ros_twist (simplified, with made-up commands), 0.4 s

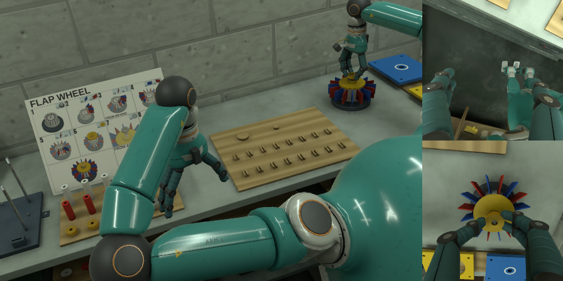R 531 -466 113, 1 0 -100, 98 -21 1, 24, tips 0 -19 144, 12 22 146, -12 22 146. L 311 319 208, 0 0 -100, 0 -100 0, 126, tips 0 75 145, 12 -74 147, -12 -74 147. Base. Camera -270 594 777, 71 -41 -57, -57 -81 -13

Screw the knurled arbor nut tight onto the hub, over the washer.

right_twist: {linear: {x: 0.003, y: 0.001, z: 0.000}, angular: {x: 0.01, y: -0.02, z: -2.14}}
right_gripper: {position: 0.009}
right_thumb: {thumb_x: 0.000, thumb_y: 0.000, thumb_z: 0.000}
right_index: {index_x: 0.000, index_y: 0.000, index_z: 0.000}
right_middle: {middle_x: 0.000, middle_y: 0.000, middle_z: 0.000}
left_twist: {linear: {x: 0.000, y: 0.000, z: 0.000}, angular: {x: 0.00, y: 0.00, z: 0.00}}
left_gripper: {position: 0.126}
left_thumb: {thumb_x: 0.000, thumb_y: 0.000, thumb_z: 0.000}
left_index: {index_x: 0.000, index_y: 0.000, index_z: 0.000}
left_middle: {middle_x: 0.000, middle_y: 0.000, middle_z: 0.000}
cmd_vel: {linear: {x: 0.000, y: 0.000}, angular: {z: 0.000}}
